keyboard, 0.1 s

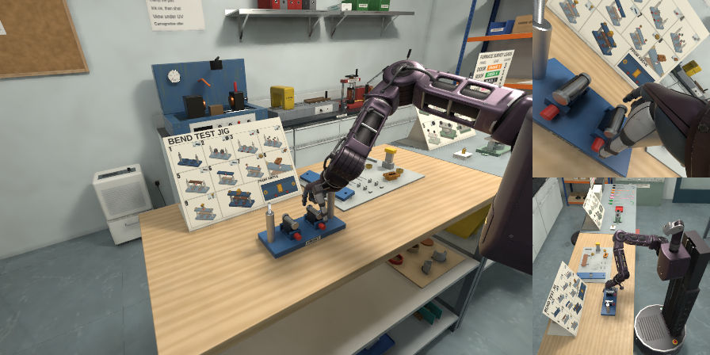R 113 408 622, -1 100 1, -47 -1 88, 58, tips 13 -8 104, 13 87 104, 5 37 60, -9 34 52, -18 33 48. Base. Camera 472, -3 43 90, 100 6 0

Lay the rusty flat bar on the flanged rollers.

> z3 middle 0 0 1 little 0 0 1
